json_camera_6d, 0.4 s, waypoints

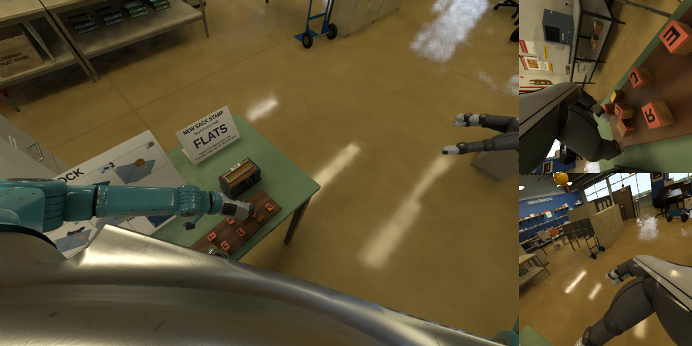R 410 -82 442, -67 -17 72, 64 -63 45, 96, tips 15 -12 123, 21 106 124, 4 106 125. L -51 111 719, 21 -4 98, -94 -30 19, 22, tips 15 -21 124, 15 -72 126, 7 -44 74. Base. Head 16 57. Camera 726, 0 -54 -84
{"right": {"position": [0.410, -0.082, 0.442], "rotation": [-0.377, -0.761, -0.528, 0.636, -0.627, 0.450], "gripper": 0.096, "thumb": [0.015, -0.012, 0.123], "index": [0.021, 0.106, 0.124], "middle": [0.004, 0.106, 0.125]}, "left": {"position": [-0.051, 0.111, 0.719], "rotation": [-0.283, 0.954, 0.103, -0.936, -0.298, 0.190], "gripper": 0.022, "thumb": [0.015, -0.021, 0.124], "index": [0.015, -0.072, 0.126], "middle": [0.007, -0.044, 0.074]}, "base": [0.000, 0.000, 0.000], "head": [0.274, 1.001]}

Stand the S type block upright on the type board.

{"right": {"position": [0.410, -0.082, 0.442], "rotation": [-0.377, -0.761, -0.527, 0.636, -0.627, 0.450], "gripper": 0.096, "thumb": [0.015, -0.012, 0.123], "index": [0.021, 0.106, 0.124], "middle": [0.004, 0.106, 0.125]}, "left": {"position": [-0.033, 0.113, 0.741], "rotation": [-0.281, 0.954, 0.101, -0.937, -0.296, 0.187], "gripper": 0.022, "thumb": [0.015, -0.021, 0.124], "index": [0.015, -0.072, 0.126], "middle": [0.007, -0.044, 0.074]}, "base": [0.000, 0.000, 0.000], "head": [0.275, 0.999]}
